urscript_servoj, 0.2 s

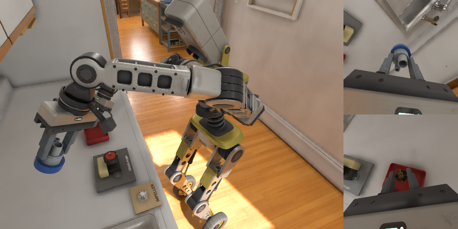R joints 42 48 -31 120 -131 83 28, 511 -210 82, 65 21 -73, 31 -95 0, 32. L joints 133 16 -126 53 -58 68 141, 643 158 316, 56 -6 -82, 77 40 50, 41. Torso joints 405. Base. Camera 594 566 665, -43 -66 -61, -84 54 1
servoj([0.7416, 0.8348, -0.5344, 2.0980, -2.2875, 1.4496, 0.4896]) # right
rq_move(182) # right
servoj([2.3250, 0.2747, -2.2068, 0.9193, -1.0061, 1.1845, 2.4643]) # left
rq_move(159) # left
set_torso([0.405])
set_base([0.000, 0.000, 0.0000])

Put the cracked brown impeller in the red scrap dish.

servoj([0.7337, 0.8426, -0.5320, 2.1002, -2.2957, 1.4491, 0.5003]) # right
rq_move(255) # right
rq_move(182) # left
